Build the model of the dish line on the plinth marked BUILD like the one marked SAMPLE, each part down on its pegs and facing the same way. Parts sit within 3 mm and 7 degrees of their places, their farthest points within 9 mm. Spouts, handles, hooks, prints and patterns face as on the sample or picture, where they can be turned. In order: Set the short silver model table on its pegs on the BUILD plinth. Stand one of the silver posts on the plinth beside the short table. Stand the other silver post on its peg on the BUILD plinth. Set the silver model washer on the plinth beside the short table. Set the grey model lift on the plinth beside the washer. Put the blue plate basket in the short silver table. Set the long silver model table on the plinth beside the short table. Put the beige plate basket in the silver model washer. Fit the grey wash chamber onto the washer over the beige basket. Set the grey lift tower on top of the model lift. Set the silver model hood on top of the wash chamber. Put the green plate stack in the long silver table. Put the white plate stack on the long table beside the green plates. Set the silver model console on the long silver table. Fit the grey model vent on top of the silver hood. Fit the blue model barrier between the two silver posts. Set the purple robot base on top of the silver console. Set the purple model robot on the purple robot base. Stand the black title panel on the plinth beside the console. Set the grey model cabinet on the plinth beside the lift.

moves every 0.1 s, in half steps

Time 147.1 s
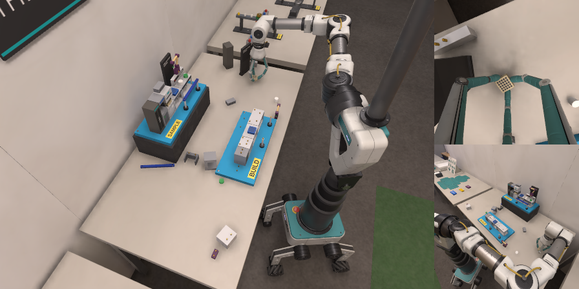C553 R548766569500600500531500405030t500476699i513508698m480515700e633679543

R485430411500480500500e504500498
R479432382500456500500e497504500
R477438368498434499500e488502503
R477450370498418499500m513485494e478504506
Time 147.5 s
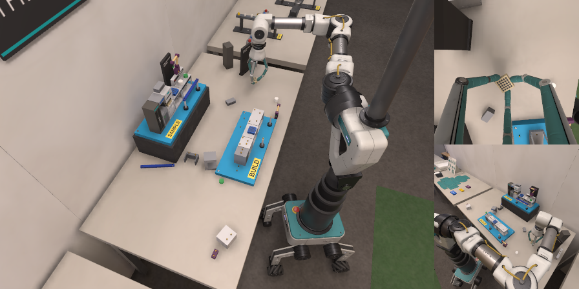C553 R544753548500600500558500418030t500476699i513508698m480515700e634679543

R478460376498410499500e470506508
R478466383498408499500e466510510
R480468384498408499500
R480468384498408499500
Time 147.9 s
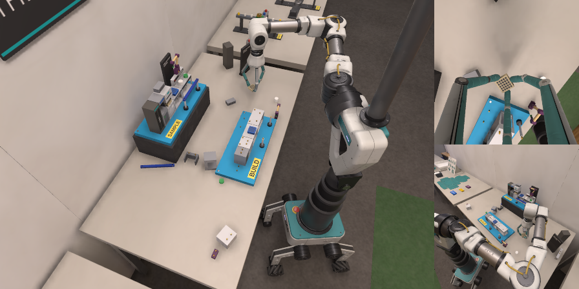C553 R540748527501600500593500463030t500476699i513508698m480514700e627680544

R481468383497408498500
R480468384497408498500
R480468384496408499500
R480468384497408500500
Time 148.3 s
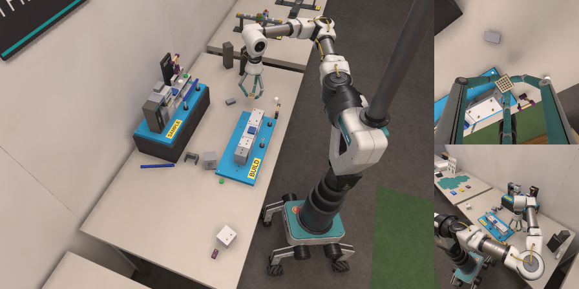C553 R536742507502600499598499520030t500476699i513508698m480514700e615682546

R480468384497408500500
R481468383498408499500
R481470383497408498500
R480468384497408500500
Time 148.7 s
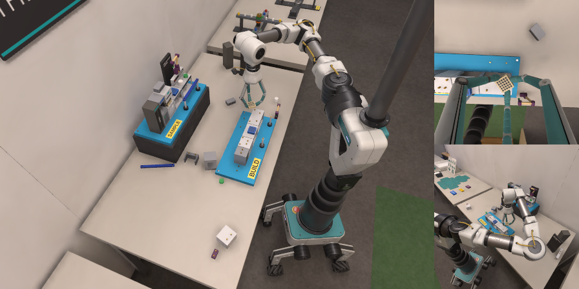C553 R532737486502600500571499570030t500476699i513508698m480514700e595684546

R480468384497408500500e383504475
R481470383496408499500e381502466
R480472377496410499500
R478480366496416499500
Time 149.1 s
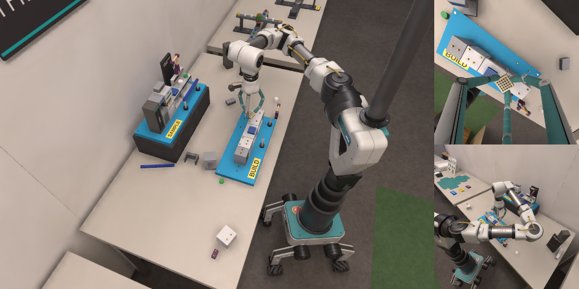C553 R528732465503600499522500598030t500476699i513508698m480514700e571685539

R475492356497428500500i494497498m513485495
R476520362497450500500
R481544383499472502500e407516431
R489556423499488502500
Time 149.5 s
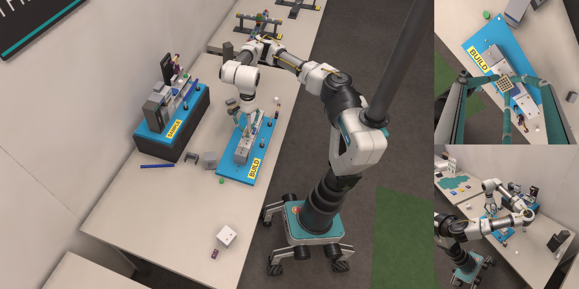C553 R523735444503600499493501600030t500476699i513508698m479514700e547688525

R496552460t500513496i493497497m514485494
R500534486t500512497i494497498m513485495
hold
hold
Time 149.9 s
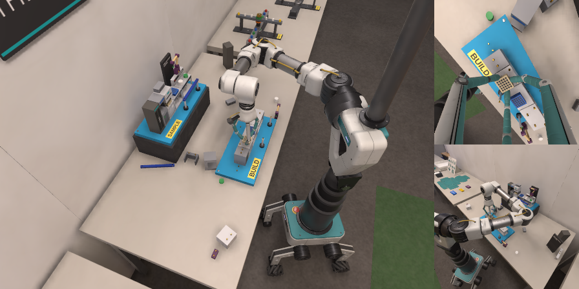C553 R522743439503600499491501600030t500476699i513508698m479514700e544690522

hold
hold
hold
R504498498
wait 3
R503500500
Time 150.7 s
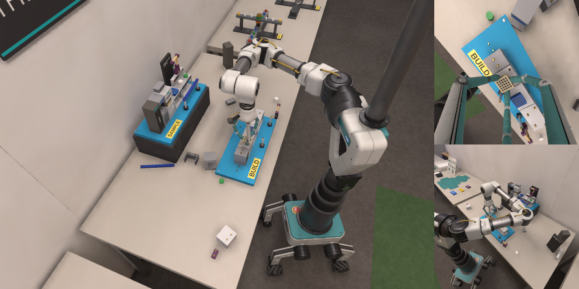C553 R523743439503600499491501600030t500476699i513508698m479514700e544690522

R503502500500496497500
R503508500501492496500
R501510498i495497499m514486494
R501512498
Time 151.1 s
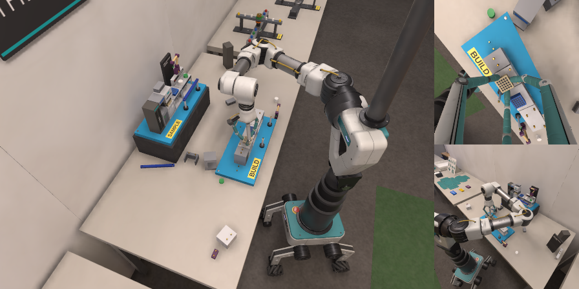C553 R523744439505600499488502599030t500476699i513508698m479514700e544691522

R501512498
R503512500
R504512498
R502512497t500513496i494496498m515485494
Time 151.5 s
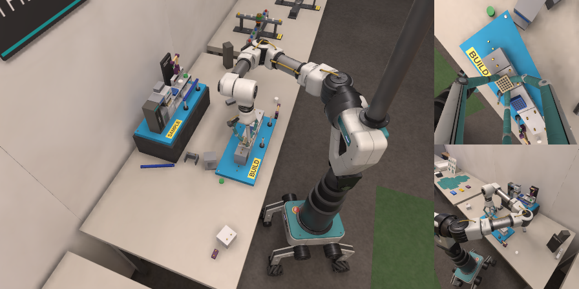C553 R523746439505600499488502599030t500476699i513508698m480514699e544692522

Rt500515496i492495497m516484494
R501504498t500516495i490494496m518482492
Rt500517495i489494496m519482492
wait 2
Rt500508498i495497498m509490497
R503498500t500499500i500500501m500499500
Ri501500500m499500500
